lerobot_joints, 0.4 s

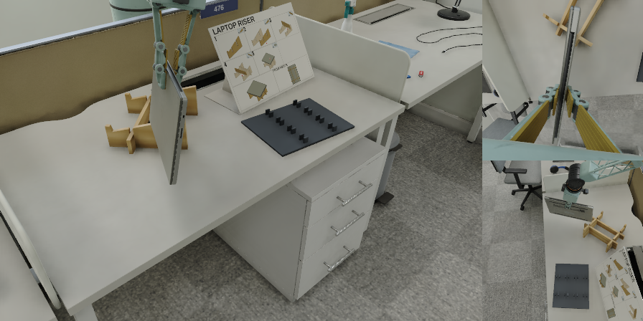R joints 21 49 73 -19 45 11, 959 -432 295, 14 -30 -94, 35 91 -24, 17. Torso joints 156. Camera 1741 -855 718, -61 51 -61, 63 77 0
{"j1.pos": 20.6, "j2.pos": 48.9, "j3.pos": 73.4, "j4.pos": -18.9, "j5.pos": 45.2, "j6.pos": 10.7, "grip.pos": 10, "t1.pos": 156.5}

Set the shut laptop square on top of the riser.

{"j1.pos": 19.0, "j2.pos": 43.0, "j3.pos": 85.5, "j4.pos": -27.9, "j5.pos": 45.6, "j6.pos": 26.7, "grip.pos": 0, "t1.pos": 156.8}
